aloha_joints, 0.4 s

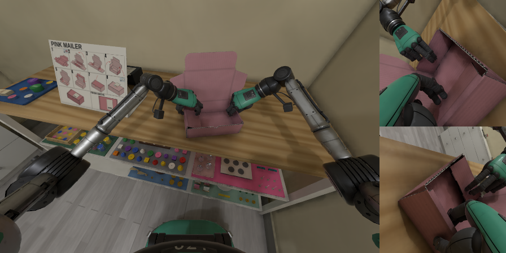R joints 51 35 -27 78 83 -88 -94, 578 -207 41, 36 9 -93, -28 96 -1, 2, tips 19 44 122, 22 62 124, 9 60 125, -10 44 56, -22 42 51. L joints 54 24 -44 93 65 -69 -50, 559 4 59, 35 -6 -93, -4 100 -7, 46, tips 14 -18 124, 23 -81 125, 6 -78 124, -10 -41 64, -21 -39 58. Torso joints 241. Base. Head 0 41. Camera 138 0 441, 66 0 -75, 0 -100 0
[0.945, 0.418, -0.761, 1.618, 1.130, -1.200, -0.873, 0.48, 0.014, -0.018, 0.124, 0.023, -0.081, 0.125, 0.006, -0.078, 0.124, -0.010, -0.041, 0.064, -0.021, -0.039, 0.058, 0.896, 0.618, -0.466, 1.355, 1.448, -1.531, -1.643, 0.03, 0.019, 0.044, 0.122, 0.022, 0.062, 0.124, 0.009, 0.060, 0.125, -0.010, 0.044, 0.056, -0.022, 0.042, 0.051, 0.241, 0.000, 0.000, 0.000, 0.001, 0.719]

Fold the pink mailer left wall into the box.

[1.006, 0.380, -0.845, 1.582, 1.015, -1.284, -0.773, 0.00, 0.018, -0.054, 0.113, 0.022, -0.057, 0.121, 0.006, -0.059, 0.120, -0.009, -0.040, 0.061, -0.020, -0.039, 0.055, 0.894, 0.615, -0.468, 1.343, 1.447, -1.530, -1.648, 0.00, 0.024, 0.074, 0.104, 0.021, 0.050, 0.119, 0.005, 0.043, 0.116, -0.010, 0.044, 0.055, -0.021, 0.042, 0.051, 0.241, 0.000, 0.000, 0.000, -0.002, 0.719]
